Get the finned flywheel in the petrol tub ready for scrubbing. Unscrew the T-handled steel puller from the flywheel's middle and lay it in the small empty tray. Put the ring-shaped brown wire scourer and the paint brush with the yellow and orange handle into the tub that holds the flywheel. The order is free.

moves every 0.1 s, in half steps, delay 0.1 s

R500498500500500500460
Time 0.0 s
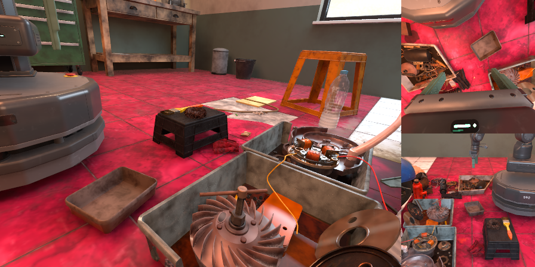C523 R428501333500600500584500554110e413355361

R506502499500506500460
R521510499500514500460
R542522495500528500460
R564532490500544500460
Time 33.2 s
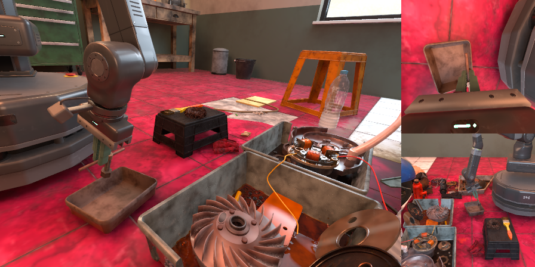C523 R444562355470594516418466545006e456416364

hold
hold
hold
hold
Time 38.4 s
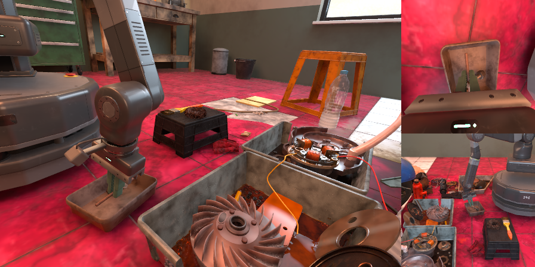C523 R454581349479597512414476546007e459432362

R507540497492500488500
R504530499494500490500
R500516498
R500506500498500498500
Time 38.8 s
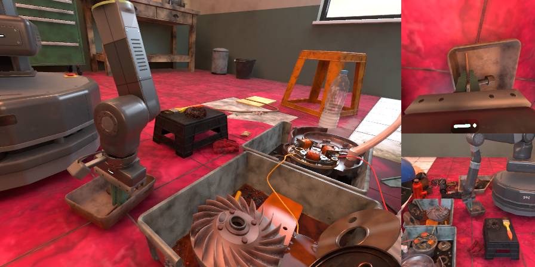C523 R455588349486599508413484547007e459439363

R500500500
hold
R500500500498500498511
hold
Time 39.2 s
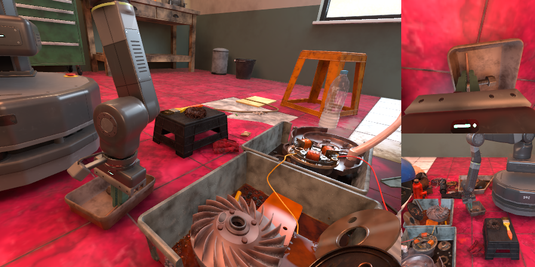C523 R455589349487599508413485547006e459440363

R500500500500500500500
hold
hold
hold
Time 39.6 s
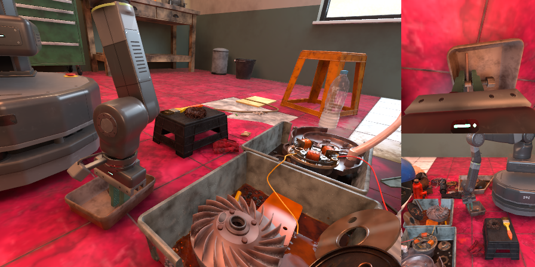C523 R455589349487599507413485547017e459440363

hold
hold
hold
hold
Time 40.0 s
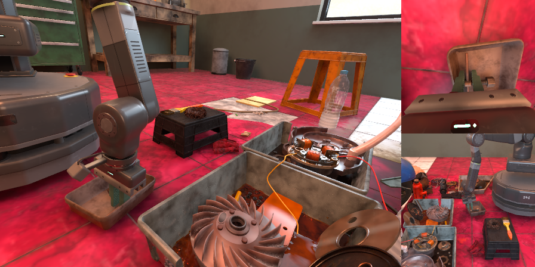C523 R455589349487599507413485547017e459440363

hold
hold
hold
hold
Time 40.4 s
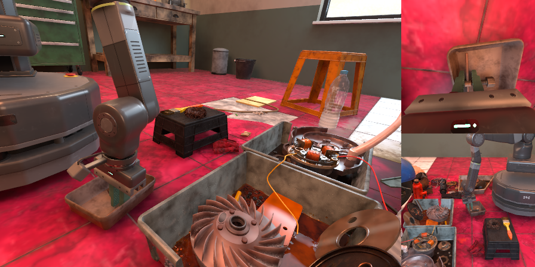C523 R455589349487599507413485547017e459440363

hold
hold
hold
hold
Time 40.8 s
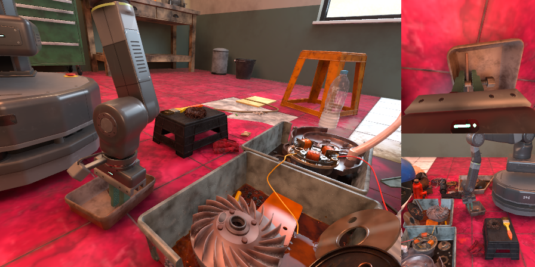C523 R455589349487599507413485547017e459440363

hold
hold
R500482502500500500531
R499462504
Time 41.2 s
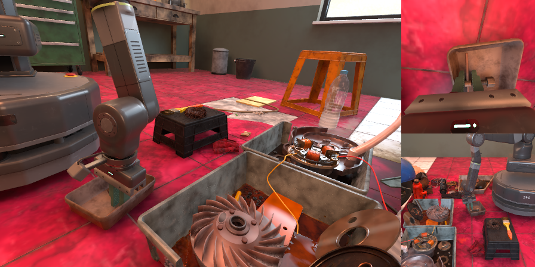C523 R455589349487599507413485547017e459440363

R502436509
R503414515
R509400525498504498500
R517398535498506498500
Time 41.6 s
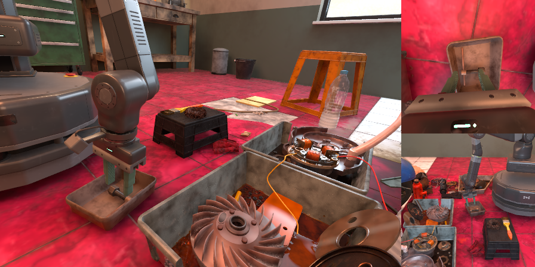C523 R456574351487599507413485547048e459427365

R523400542498506498500
R526404549500508498500
R535422565501510496500
R543444581499512496500
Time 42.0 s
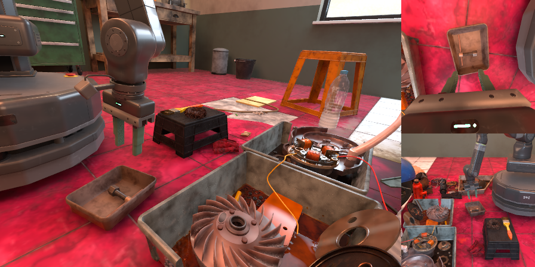C523 R461553361490599507416488553048e456406374

R547468593499516496500
R550482595499516494500
R552490598499516494500
R554492598499516494500
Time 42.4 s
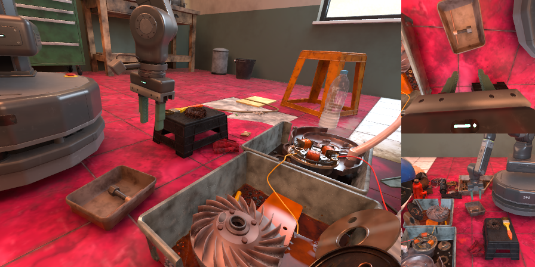C523 R471546381494600506422492562048e455399391

R554492598499516494500
R552492598499516494500
R554492598500516492500
R554494598500516492500
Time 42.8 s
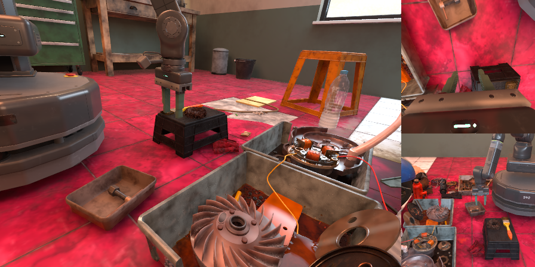C523 R483545403499600506430496571048e455399409

R551492600501516494500
R552492598501514494500
R549492593501514494500
R545494584501514494500
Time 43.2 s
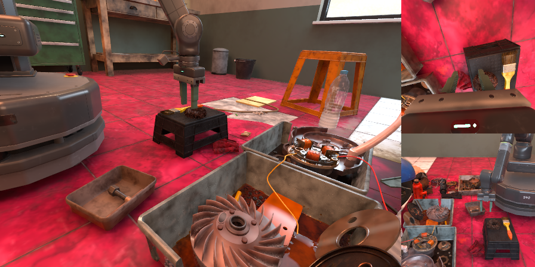C523 R494544424505600505438499578048e452401424

R535494563501510494500
R523496542501506496500
R510498521
hold
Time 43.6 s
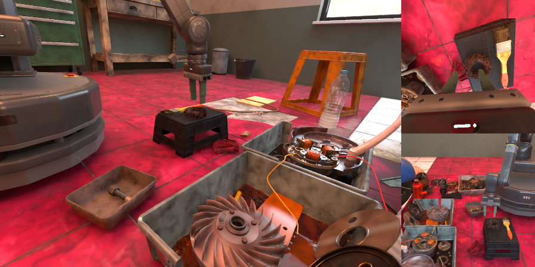C523 R501543437508600505444500583048e450403432

hold
hold
hold
hold
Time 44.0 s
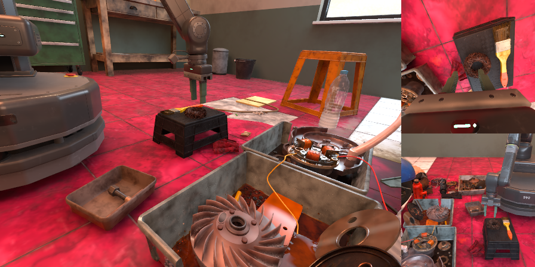C523 R501543437508600505444500583048e450404433

hold
hold
hold
hold
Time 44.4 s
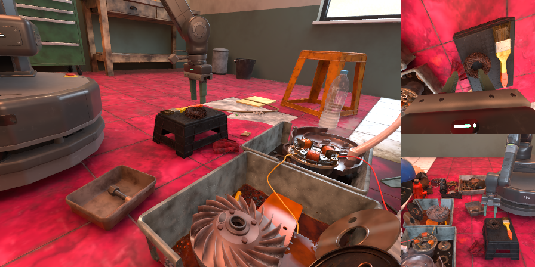C523 R501543437508600505443500582048e450404433

hold
hold
hold
hold
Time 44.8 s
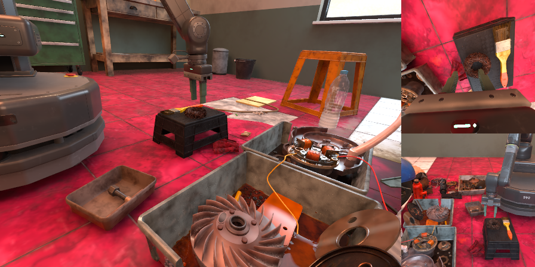C523 R501543437508600505443500582048e450404433

hold
hold
hold
hold
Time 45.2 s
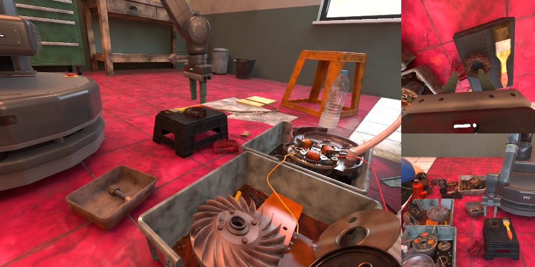C523 R501543437508600505443500582048e450404433

hold
hold
hold
hold
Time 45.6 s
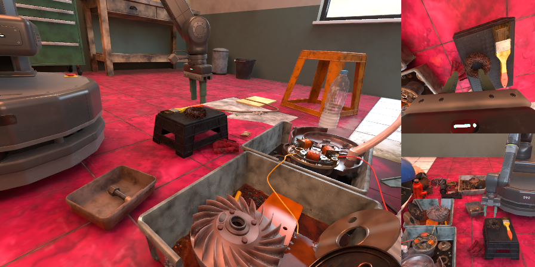C523 R501543437508600505443500582048e450404433

hold
hold
hold
hold
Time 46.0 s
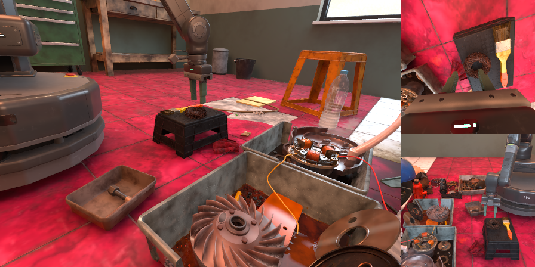C523 R501543437508600505443500582048e450404433

hold
hold
hold
hold
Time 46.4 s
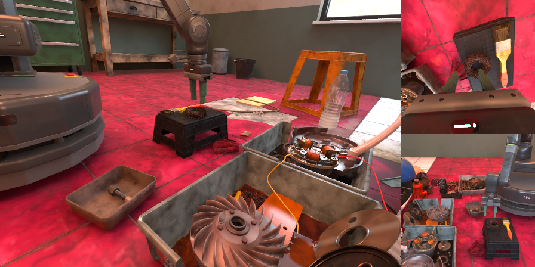C523 R501543437508600505443500582048e450404433

hold
hold
hold
hold
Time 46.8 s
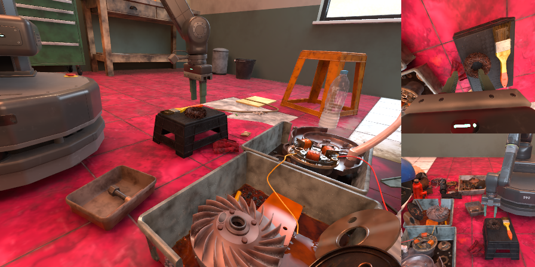C523 R501543437508600505443500582048e450404433

hold
hold
hold
hold
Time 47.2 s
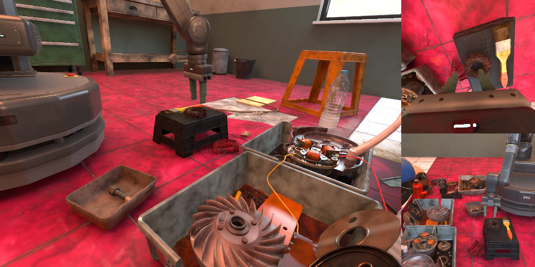C523 R501543437508600505443500582048e450404433

hold
hold
hold
hold
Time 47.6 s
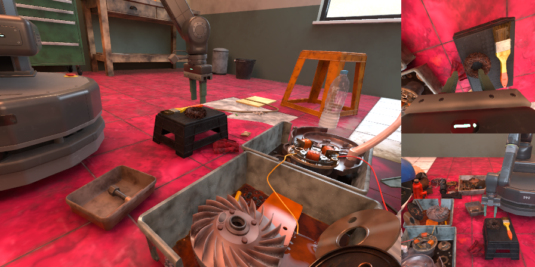C523 R501543437508600505443500582048e450404433

hold
hold
hold
hold
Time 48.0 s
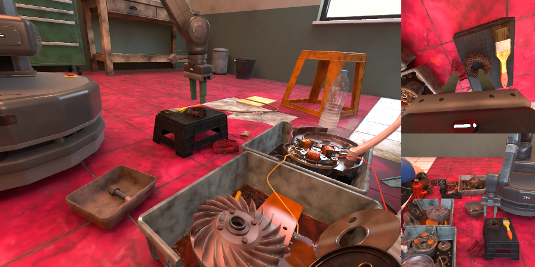C523 R501543437508600505443500582048e450404433

hold
hold
hold
hold
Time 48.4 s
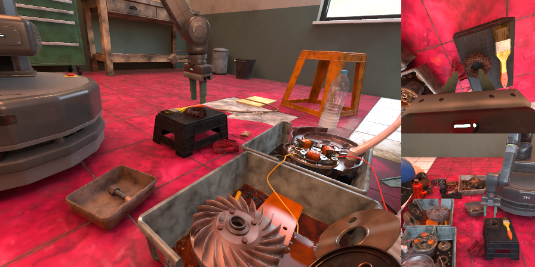C523 R501543437508600505443500582048e450404433

hold
hold
hold
hold
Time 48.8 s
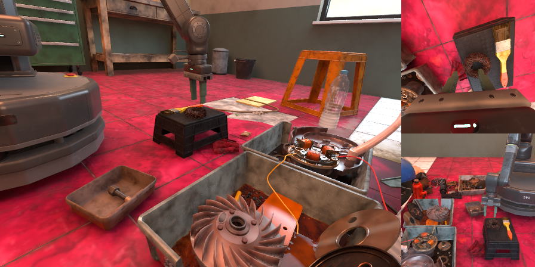C523 R501543437508600505443500582048e450404433

hold
hold
hold
hold
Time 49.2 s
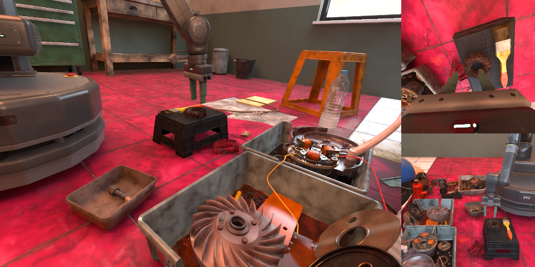C523 R501543437508600505443500582048e450404433

hold
hold
hold
hold
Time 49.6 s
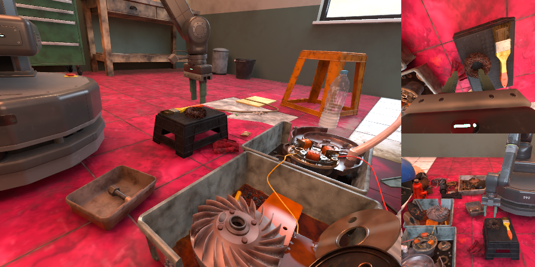C523 R501543437508600505443500582048e450404433

hold
hold
hold
hold
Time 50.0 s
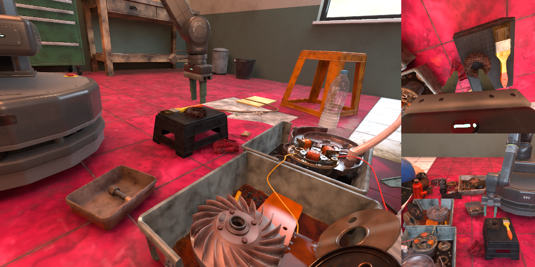C523 R501543437508600505443500582048e450404433

hold
hold
hold
hold
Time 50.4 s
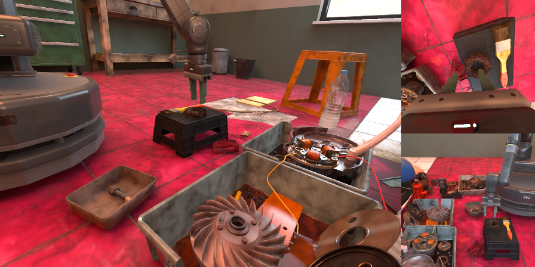C523 R501543437508600505443500582048e450404433

hold
hold
hold
R502514500
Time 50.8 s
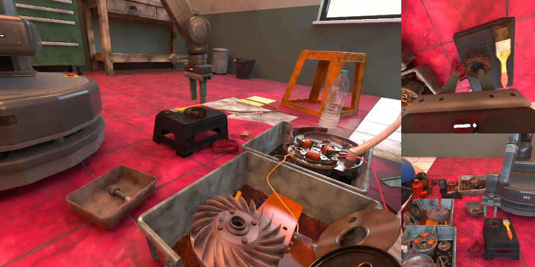C523 R501543437508600505443500582048e450404433

R504530501
R506548501
R507558504
R505552503
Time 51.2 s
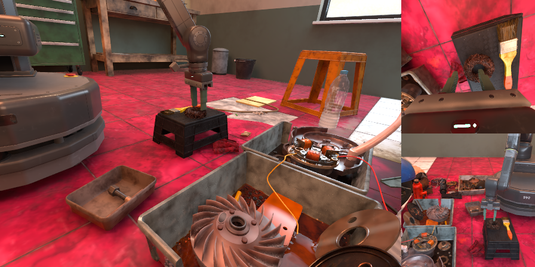C523 R502551437508600505443500582048e452409433

R503534503
R502516500
hold
hold
